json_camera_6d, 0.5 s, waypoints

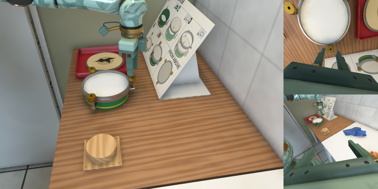R -211 204 109, 36 -13 92, 93 13 -34, 110. L -31 -87 754, 0 78 63, 27 -60 75, 36. Base. Camera 504, 0 -79 -62
{"right": {"position": [-0.211, 0.204, 0.109], "rotation": [0.080, -0.983, -0.167, 0.930, 0.134, -0.343], "gripper": 0.110}, "left": {"position": [-0.031, -0.087, 0.754], "rotation": [-0.963, -0.172, 0.209, 0.271, -0.605, 0.749], "gripper": 0.036}, "base": [0.000, 0.000, 0.000]}

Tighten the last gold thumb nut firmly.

{"right": {"position": [-0.211, 0.204, 0.109], "rotation": [0.079, -0.983, -0.165, 0.929, 0.133, -0.344], "gripper": 0.110}, "left": {"position": [-0.031, -0.064, 0.772], "rotation": [-0.962, -0.170, 0.212, 0.272, -0.604, 0.749], "gripper": 0.036}, "base": [0.000, 0.000, 0.000]}
